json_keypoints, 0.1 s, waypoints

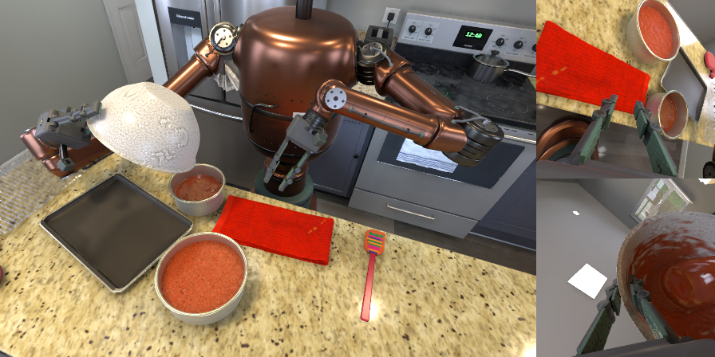R 612 -296 369, 2 86 51, -56 43 -71, 18. L 447 54 136, 43 -36 -83, 2 -91 41, 37. Camera 1029 175 712, -70 -18 -70, -28 96 4
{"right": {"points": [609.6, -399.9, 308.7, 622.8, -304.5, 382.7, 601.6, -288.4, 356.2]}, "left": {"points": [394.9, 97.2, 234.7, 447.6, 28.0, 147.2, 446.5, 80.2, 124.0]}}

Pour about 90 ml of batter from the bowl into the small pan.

{"right": {"points": [600.7, -393.1, 327.9, 606.3, -291.0, 391.7, 595.4, -282.9, 376.4]}, "left": {"points": [394.7, 97.4, 234.9, 447.4, 28.6, 147.2, 446.4, 79.9, 124.4]}}
